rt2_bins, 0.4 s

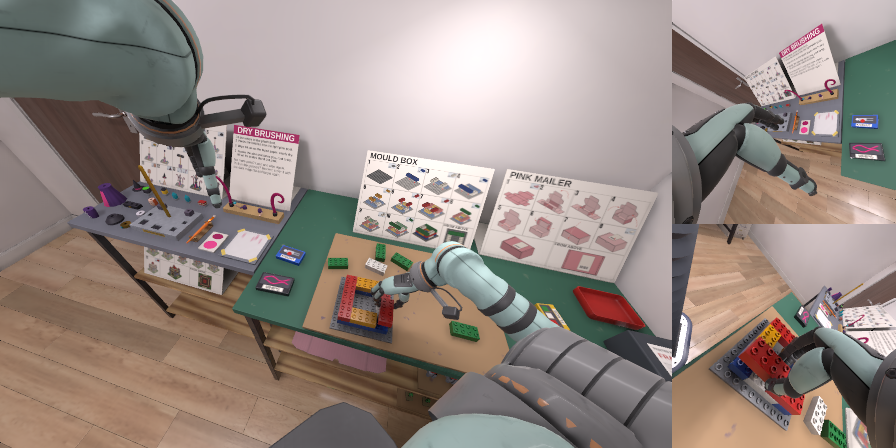R 280 -325 81, 0 0 -100, 69 72 0, 27, tips 13 19 105, 17 59 105, 3 59 106. L 475 -44 397, 0 0 -100, -100 0 0, 81, tips 13 10 103, 18 -89 104, 3 -90 105. Base. Camera 121 -47 597, 61 -41 -67, -52 -85 5

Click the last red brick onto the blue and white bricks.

0 129 130 120 128 128 135 217 128 128 128 128 128 128 128 128 128 128 128 128 128 128 128 0 128 128 128 128 128 128 128 128 128 128 128 128
